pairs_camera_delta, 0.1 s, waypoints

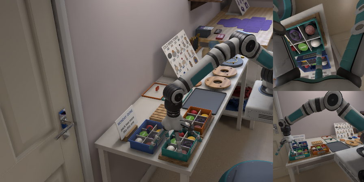R 171 233 1427, 6 88 47, -98 -3 17, 158, tips 0 -119 127, 112 -36 129, 69 95 129, -12 22 155, -87 -28 146. Base. Camera 988, -6 -88 -47

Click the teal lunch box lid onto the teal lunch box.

position x=-1 y=-11 z=-6 rotation rx=+0.5 ry=+0.2 rz=+0.5 thumb thumb_x=+0 thumb_y=+0 thumb_z=-1 index index_x=+0 index_y=+0 index_z=+0 middle middle_x=+0 middle_y=+0 middle_z=+0 ring ring_x=+0 ring_y=+0 ring_z=+0 little little_x=+1 little_y=+0 little_z=+0 | base forward=+0 left=+0 turn_left=+0.0
